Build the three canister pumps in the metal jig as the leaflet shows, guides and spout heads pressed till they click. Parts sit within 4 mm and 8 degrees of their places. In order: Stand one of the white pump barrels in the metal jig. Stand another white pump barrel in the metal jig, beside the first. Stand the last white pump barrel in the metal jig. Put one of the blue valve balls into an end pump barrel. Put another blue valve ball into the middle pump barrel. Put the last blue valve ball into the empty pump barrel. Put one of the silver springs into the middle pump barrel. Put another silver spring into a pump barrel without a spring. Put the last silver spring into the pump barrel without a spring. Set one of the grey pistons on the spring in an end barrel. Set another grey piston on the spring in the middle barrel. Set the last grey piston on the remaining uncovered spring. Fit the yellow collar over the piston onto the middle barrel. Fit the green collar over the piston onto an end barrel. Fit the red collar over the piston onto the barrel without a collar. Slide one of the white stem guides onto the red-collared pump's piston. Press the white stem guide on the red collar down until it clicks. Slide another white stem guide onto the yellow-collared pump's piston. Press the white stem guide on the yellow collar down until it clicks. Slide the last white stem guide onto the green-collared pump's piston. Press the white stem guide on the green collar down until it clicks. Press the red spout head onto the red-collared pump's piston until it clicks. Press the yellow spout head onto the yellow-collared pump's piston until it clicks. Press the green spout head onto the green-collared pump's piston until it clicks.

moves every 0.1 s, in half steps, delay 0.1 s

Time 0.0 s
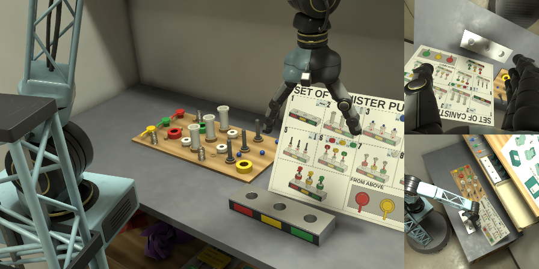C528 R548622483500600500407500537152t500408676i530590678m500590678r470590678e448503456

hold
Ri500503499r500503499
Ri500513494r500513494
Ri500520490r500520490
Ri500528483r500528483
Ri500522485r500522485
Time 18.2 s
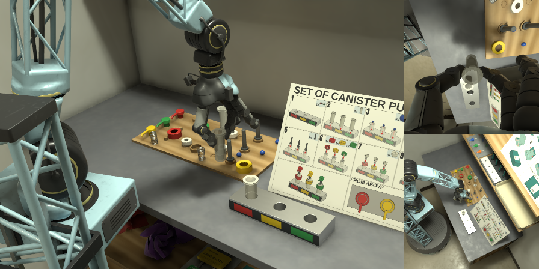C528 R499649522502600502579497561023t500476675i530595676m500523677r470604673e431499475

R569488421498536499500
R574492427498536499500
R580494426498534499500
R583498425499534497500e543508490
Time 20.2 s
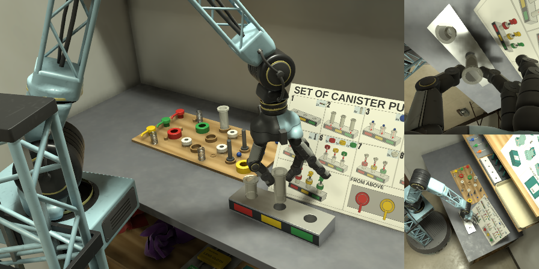C528 R530662491504600501599496516023t500476675i530595676m500523677r470604673e456506473

R499524502
R497522501
R498526499
R500532500
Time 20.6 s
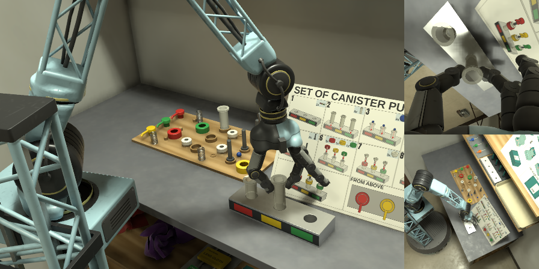C528 R530668491504600501599496516023t500476675i530595676m500523677r470604673e460507474

R500536500
R499530502
R499522502
R500510500500500500500
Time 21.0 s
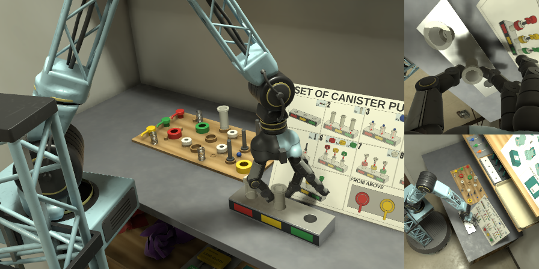C528 R530674492504600501599496517023t500476675i530595676m500523677r470604673e465510475

hold
hold
hold
Rt500510497m500484495r500503498
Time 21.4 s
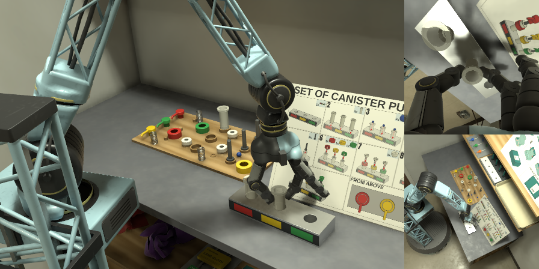C528 R530674491504600501599496516023t500476675i530595676m500523677r470605673e465510475

R500498500t500503499m500494498r500501499
Rt500499500m500501500r500501500
hold
Rt500499500r500502499
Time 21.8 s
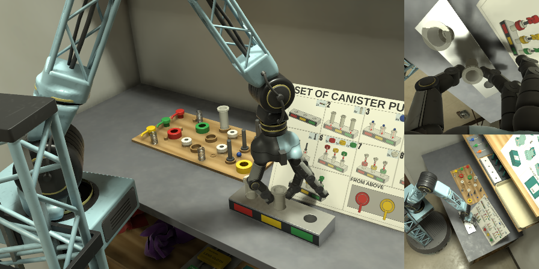C528 R530674491504600501599496516027t500475676i530595676m500525678r470604673e465510475

Rt500499500m500500499
Rt500496500i500502499m500502500r500501500
Rt500491500i500511494m500507500r500507495
Rt500488500i500517491m500511500r500509494
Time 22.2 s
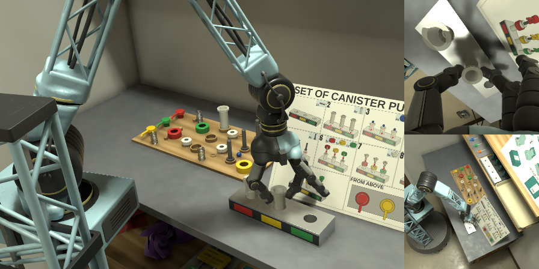C528 R530674491504600501599496516033t500471676i530598674m500527678r470606672e465510475

R500496500t500497500i500517490m500502500r500515489
R500484500t500498500i500515490m500502500
R500464500t500497500i500513490m500503500r500507495
R499438502t500495500i500510492r500505495
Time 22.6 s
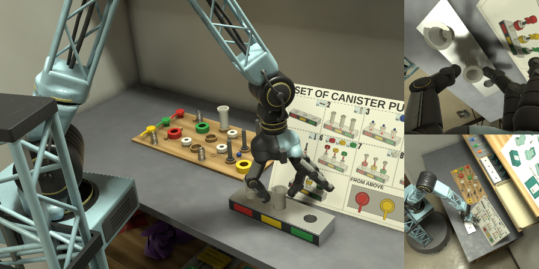C528 R530671491504600501599496516044t500465676i530618662m500533678r470619662e462509475

R487426508r500506495
R456434524
R423454538501500503500i500502499
R402474548501502503500
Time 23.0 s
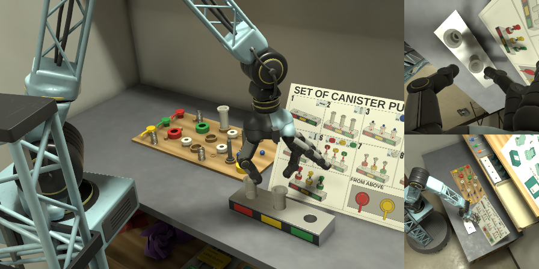C528 R522658495504600501599496517051t500461676i530624657m500536678r470625657e447503474

R395490551
R394500552
R401502557501502503500
R414502573
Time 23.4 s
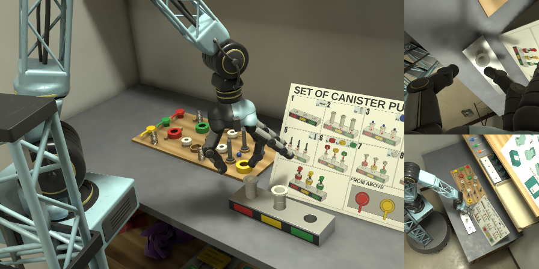C528 R502657506504600500599496515052t500461676i530625657m500536678r470625657e433499474

R433504590501504503500
R459506607
R477506614501502503500
R492506617501502503500e544516543
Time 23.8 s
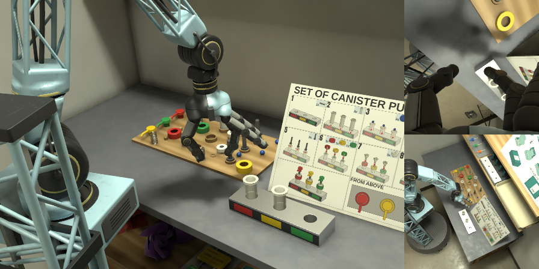C528 R492658526503600500599497513052t500461676i530625657m500536678r470625657e434500480

R500506617e549520546
R507506617502502501500
R508506618502502501500
R511506618502502501500
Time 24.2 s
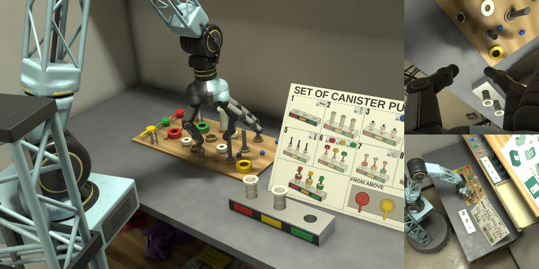C528 R492659549502600499599498512052t500461676i530625657m500536678r470625657e443504491

R515506615502502501500
R517506616502504501500
R517506616
R517506616e538538563
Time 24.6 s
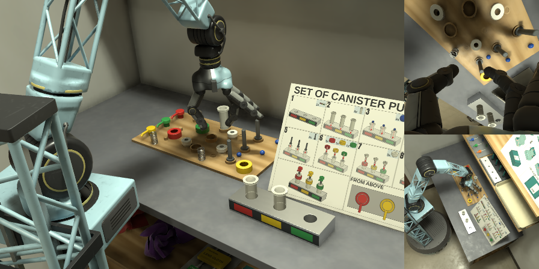C528 R495660573500600499600500509052t500461676i530625657m500536678r470625657e451511504

R518506615503502499500e538540563
R518506615e534544565
R515506615500502500500e527546568
R515506608500502500500
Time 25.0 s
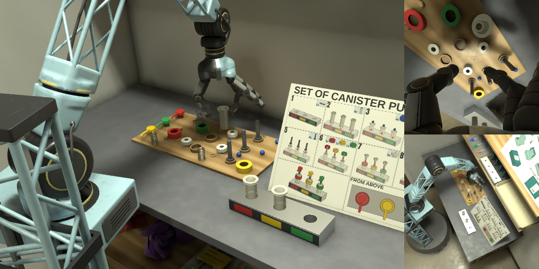C528 R499661596500600499600500508052t500461676i530625657m500536678r470625657e458520518

R513504593
R509502566
R504502541
R502502518
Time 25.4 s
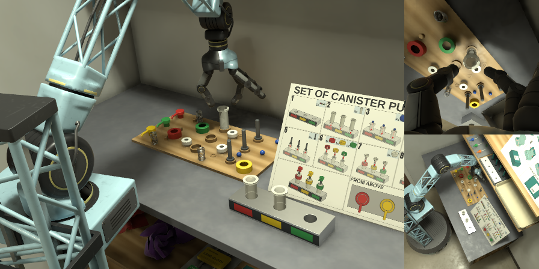C528 R501661611499600499600501507052t500461676i530625657m500536678r470625657e461527527

hold
R501498498
hold
hold
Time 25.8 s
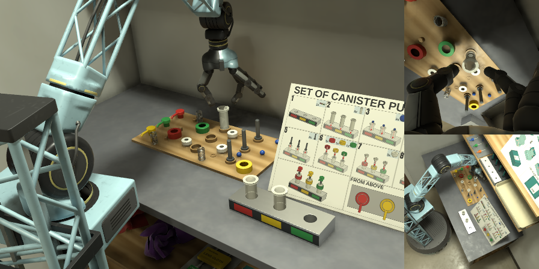C528 R501661611500600500600500507052t500461676i530625657m500536678r470625657e461527527

R498508499
R497520498
R495536497
R497544498t500501500
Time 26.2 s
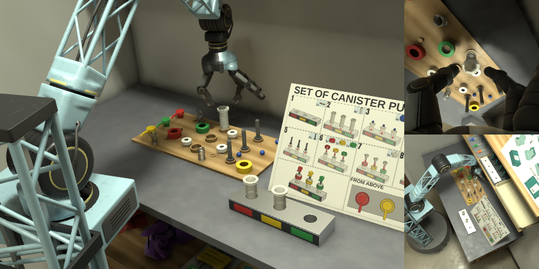C528 R501665611500600500600500507052t500461676i530625657m500536678r470625657e461528529

R498542499t500504500m500496500
R500534500t500505500
R500520500t500505500m500496500
Rt500505500m500496500
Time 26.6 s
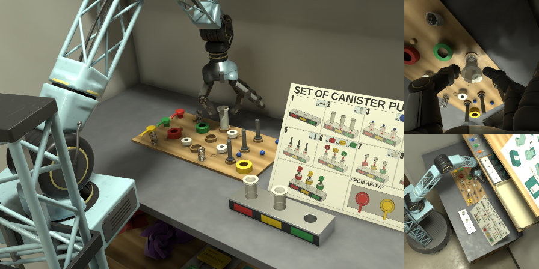C528 R501672611500600500600500507044t500465676i530625657m500533678r470625657e463531531

Rt500505500m500496500
Rt500505500m500496500
Rt500505500m500496500
Rt500505500m500496500
Rt500505500m500496500
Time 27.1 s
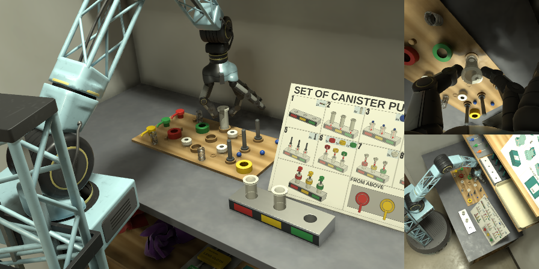C528 R501672611500600500600500507032t500472676i530625657m500527678r470625657e463531531

Rt500505500m500496500
Rt500505500m500496500
Rt500503499i500499501m500495499
Rt500507497i500496504m500487495r500496503
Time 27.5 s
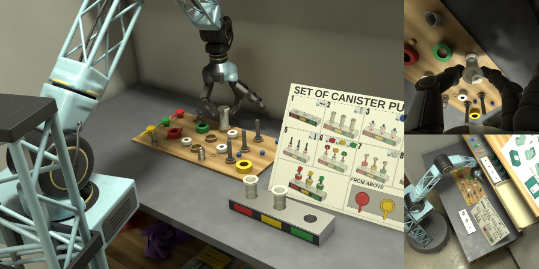C528 R501672611500600500600500507027t500475676i530625657m500526678r470625657e463531531

Rt500512495i500492506m500479492r500493506
Rt500513495i500492507m500479492r500493506
R500496500i500492506m500479493r500492506
R500484500i500492506r500492506
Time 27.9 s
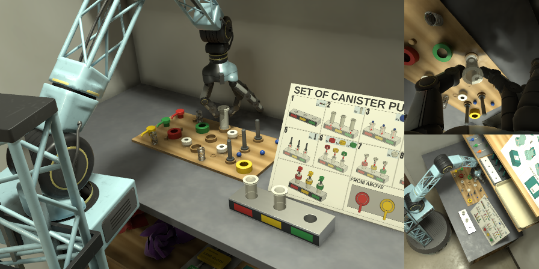C528 R501672611500600500600500507024t500476675i530617664m500524677r470617663e463531531

R500466500500502500500i500492506r500492506
R499442497i500497502r500492505
R498430482r500492505
R490442446m500479492r500493504e478452442
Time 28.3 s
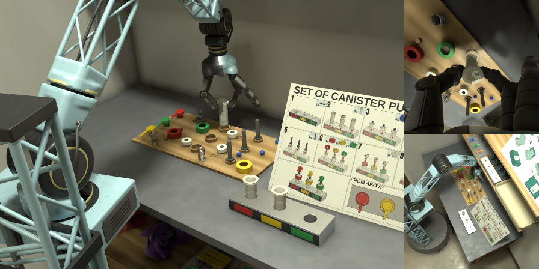C528 R500662610500600500600500506024t500476675i530608670m500524677r470607670e459526527

R484464408500500500500i500499501r500493504e475446429
R483480388i500497502r500494503e471446424
R481484387500500500500e467448426
R479486386i500499500r500496502e466452428
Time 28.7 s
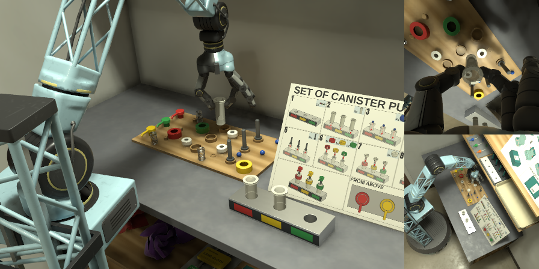C528 R497657590501600501600499507024t500476675i530606672m500524677r470600674e454515512

R479486386r500496502e463456428
R479488386i500499500e460462430
R481488387498500499500i500496502e457464431
R482488385i500494503r500498500
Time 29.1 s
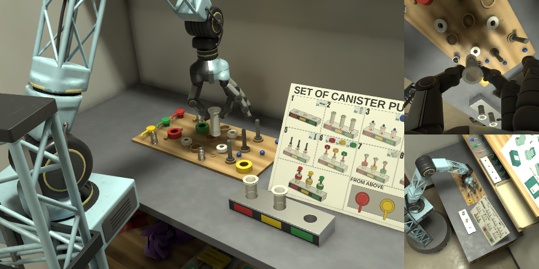C528 R493655567501600501600498507024t500476675i530604672m500524677r470596676e445507497

R485488385
R491488386i500495502r500499500
R498488386
R508488386i500496502
